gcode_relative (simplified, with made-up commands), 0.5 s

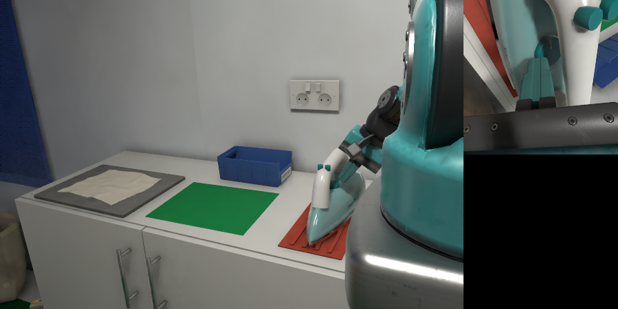R 446 -649 116, 54 1 -84, 84 1 54, 0. Camera 251 197 459, 47 -82 -32, -88 -48 -7

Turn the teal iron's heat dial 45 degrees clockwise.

G91 G1 X9.6 Y-5.2 Z-14.9 A0.1 B0.0 C0.4 S0.0
